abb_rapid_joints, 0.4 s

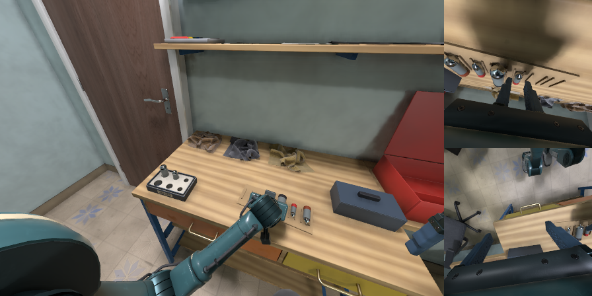R joints 98 75 -86 122 98 -99 48, 362 -316 997, 0 0 -100, 0 100 0, 110. L joints 17 -5 -38 101 -17 -79 32, 510 -4 821, 70 -7 -71, 9 100 0, 26. Torso joints 364. Base. Head 20 34. Camera 112 30 1311, 77 28 -56, 34 -94 0
T_ROB_R: MoveAbsJ [98.0,74.7,-85.5,122.1,98.3,-99.1,48.0], vmax, fine, tool0;
T_ROB_R: g_MoveTo 110.0;
T_ROB_L: MoveAbsJ [17.0,-4.8,-38.1,100.9,-17.3,-79.2,32.1], vmax, fine, tool0;
T_ROB_L: g_MoveTo 25.9;
Set_torso [364.5];
Set_base [0.0,0.0,0.0];
Set_head [20.1,34.4];

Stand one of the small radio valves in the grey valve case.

T_ROB_L: MoveAbsJ [18.4,-5.4,-37.5,95.7,-16.9,-75.5,32.8], vmax, fine, tool0;
Set_base [-0.2,0.1,0.0];
